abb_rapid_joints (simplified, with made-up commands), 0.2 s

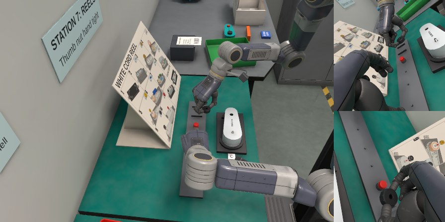R joints 63 16 -86 104 25 -68 -14, 431 -71 72, 0 0 -100, 76 65 0, 14, tips 18 26 106, 18 66 108, 6 45 64, -10 42 57, -21 41 52. L joints 56 33 -56 79 83 -91 -81, 452 166 122, 4 -34 -94, -9 94 -34, 65, tips 15 -7 125, 24 -87 126, 7 -86 125, -10 -40 66, -21 -39 60. Torso joints 745. Base. Camera 459 691 794, 12 -72 -69, -99 -11 -6
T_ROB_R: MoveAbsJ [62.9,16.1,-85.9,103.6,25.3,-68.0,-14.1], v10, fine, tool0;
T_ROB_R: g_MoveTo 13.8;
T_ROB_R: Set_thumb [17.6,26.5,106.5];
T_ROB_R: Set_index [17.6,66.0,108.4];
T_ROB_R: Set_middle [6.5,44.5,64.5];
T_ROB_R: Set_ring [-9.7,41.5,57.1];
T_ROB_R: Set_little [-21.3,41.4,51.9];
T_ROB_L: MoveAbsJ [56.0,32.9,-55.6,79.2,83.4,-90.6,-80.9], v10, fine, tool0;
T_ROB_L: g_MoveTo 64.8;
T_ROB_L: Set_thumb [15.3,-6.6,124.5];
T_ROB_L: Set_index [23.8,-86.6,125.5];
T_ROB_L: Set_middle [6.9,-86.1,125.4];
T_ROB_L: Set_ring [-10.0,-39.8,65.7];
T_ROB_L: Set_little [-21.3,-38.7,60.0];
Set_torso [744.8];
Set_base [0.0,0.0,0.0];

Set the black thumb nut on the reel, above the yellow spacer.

T_ROB_R: MoveAbsJ [59.6,21.6,-85.9,103.7,36.9,-69.4,-24.3], v150, fine, tool0;
T_ROB_R: g_MoveTo 0.0;
T_ROB_R: Set_thumb [17.7,28.3,105.3];
T_ROB_R: Set_index [18.4,60.6,106.5];
T_ROB_R: Set_middle [6.5,44.6,64.5];
T_ROB_R: Set_ring [-9.8,41.7,57.1];
T_ROB_R: Set_little [-21.0,41.4,51.7];
T_ROB_L: g_MoveTo 64.9;
T_ROB_L: Set_thumb [15.4,-6.9,124.5];
T_ROB_L: Set_index [23.8,-86.2,125.5];
T_ROB_L: Set_middle [6.9,-86.3,125.4];
T_ROB_L: Set_ring [-10.1,-39.9,65.1];
T_ROB_L: Set_little [-21.0,-38.6,59.9];
